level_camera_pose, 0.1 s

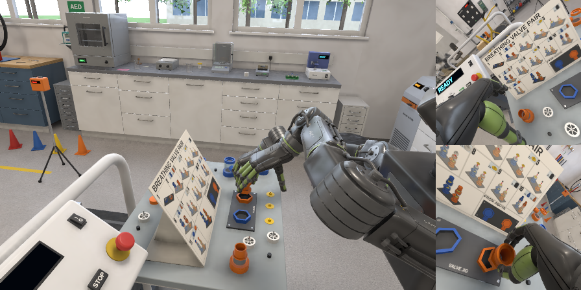R 127 599 955, -1 100 -1, -96 -1 29, 42, tips 15 19 124, 24 76 125, 6 77 125, -10 42 56, -22 42 51. L 133 431 658, 0 100 0, 99 0 -10, 96, tips 15 12 123, 21 -106 124, 4 -106 125, -13 -107 122, -28 -104 102. Base. Camera 692, 1 43 90, 100 -3 0
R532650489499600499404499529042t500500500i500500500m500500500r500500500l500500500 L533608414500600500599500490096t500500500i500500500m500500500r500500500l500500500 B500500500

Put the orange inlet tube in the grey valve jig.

R532651487499600498403499526028t501516497i499491499m500493498l501499501
